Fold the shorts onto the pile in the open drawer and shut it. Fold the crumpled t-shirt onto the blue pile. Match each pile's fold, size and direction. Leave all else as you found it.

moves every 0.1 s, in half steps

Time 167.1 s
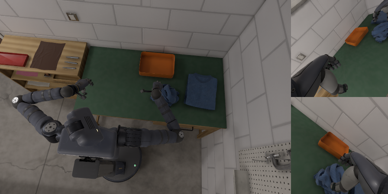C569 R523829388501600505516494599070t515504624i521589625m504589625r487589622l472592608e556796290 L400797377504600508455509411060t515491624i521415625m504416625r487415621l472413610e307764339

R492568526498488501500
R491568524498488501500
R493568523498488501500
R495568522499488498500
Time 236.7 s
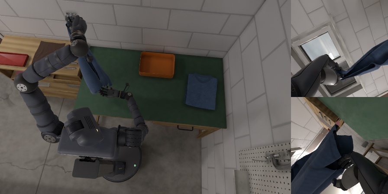C569 R419819390436424510425565512045t515517624i521577626m504577625r487578622l472580609e497831307 L411670407420526554444500417000t516457624i522446627m504453625r487453621l473451610e367683334

R487490501
R491486501
R497484499
R502482499
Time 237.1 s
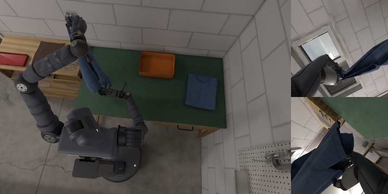C569 R416817390436424510425565512045t515517624i521577626m504577625r487578622l472580609e497831307 L411670407420526554444500417000t516457624i522446627m504453625r487453621l473451610e367683334

R502482499
R502486499
R502490499
R500492500
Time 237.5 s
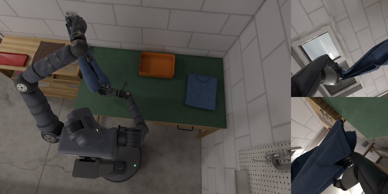C569 R417814390436424510425565512045t515517624i521577626m504577625r487578622l472580609e498830307 L411670407420526554444500417000t516457624i522446627m504453625r487453621l473451610e367683334

hold
hold
hold
hold
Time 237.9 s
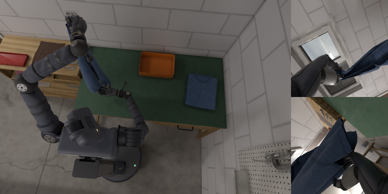C569 R417813390436424510425565512045t515517624i521577626m504577625r487578622l472580609e498830308 L411670407420526554444500417000t516457624i522446627m504453625r487453621l473451610e367683334

Rt500502500i500498500m500498500r500498500l500499500
Rt500505500i500494500m500495500r500494500l500496500
Rm500495500
Rt500504500i500494500m500495500r500494499l500496500
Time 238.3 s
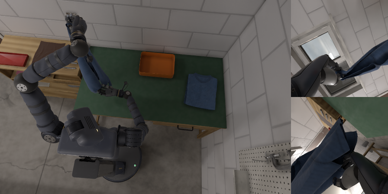C569 R417813390436424510425565512037t515520624i521573626m504573625r487573622l472576609e498830308 L411670407420526554444500417000t516457624i522446627m504453625r487453621l473451610e367683334

Rt500504500i500494500m500495500r500494499l500496500
Ri500494500m500495500r500494500l500495500
Rt500504500i500494500m500495500l500495500
Rt500504500i500494500m500495500r500495500l500495500
